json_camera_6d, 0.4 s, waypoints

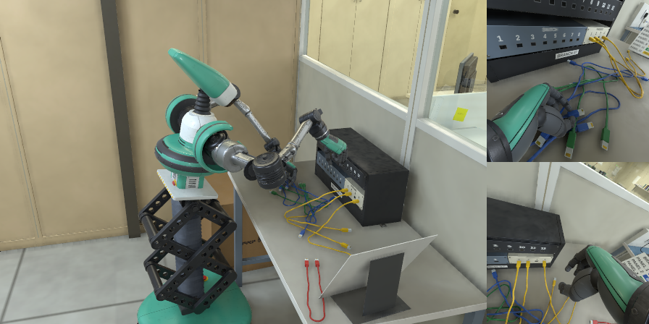R 360 3 1773, 5 81 58, 96 12 -26, 14, tips 15 26 124, 15 67 125, 7 44 74, -10 40 66, -21 39 59. L 210 105 2191, -18 92 -34, -98 -16 9, 2, tips 16 -35 123, 18 -60 124, 7 -44 64, -9 -41 57, -22 -41 51. Base. Camera 1776, 0 -91 -41
{"right": {"position": [0.360, 0.003, 1.773], "rotation": [0.281, -0.568, 0.774, 0.958, 0.120, -0.259], "gripper": 0.014, "thumb": [0.015, 0.026, 0.124], "index": [0.015, 0.067, 0.125], "middle": [0.007, 0.044, 0.074], "ring": [-0.010, 0.040, 0.066], "little": [-0.021, 0.039, 0.059]}, "left": {"position": [0.210, 0.105, 2.191], "rotation": [-0.023, -0.351, -0.936, -0.983, -0.161, 0.085], "gripper": 0.002, "thumb": [0.016, -0.035, 0.123], "index": [0.018, -0.060, 0.124], "middle": [0.007, -0.044, 0.064], "ring": [-0.009, -0.041, 0.057], "little": [-0.022, -0.041, 0.051]}, "base": [0.000, 0.000, 0.000]}

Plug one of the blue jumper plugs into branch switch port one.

{"right": {"position": [0.360, 0.003, 1.773], "rotation": [0.281, -0.568, 0.774, 0.958, 0.120, -0.259], "gripper": 0.015, "thumb": [0.015, 0.027, 0.125], "index": [0.015, 0.067, 0.125], "middle": [0.006, 0.043, 0.074], "ring": [-0.010, 0.040, 0.066], "little": [-0.021, 0.039, 0.059]}, "left": {"position": [0.211, 0.108, 2.192], "rotation": [-0.021, -0.352, -0.936, -0.984, -0.161, 0.083], "gripper": 0.002, "thumb": [0.016, -0.035, 0.123], "index": [0.018, -0.060, 0.124], "middle": [0.006, -0.044, 0.063], "ring": [-0.010, -0.041, 0.057], "little": [-0.021, -0.041, 0.052]}, "base": [0.000, 0.000, 0.000]}
